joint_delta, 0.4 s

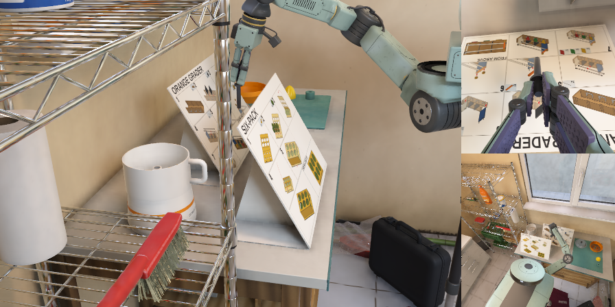R joints 48 114 -67 94 104 -99 50, 750 41 249, 28 1 -96, -5 100 0, 10. Torso joints 617. Base. Camera 249 1270 602, 36 -84 -40, -92 -39 -3

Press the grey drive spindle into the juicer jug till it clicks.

R356524472427492499514490 T502 B500500500
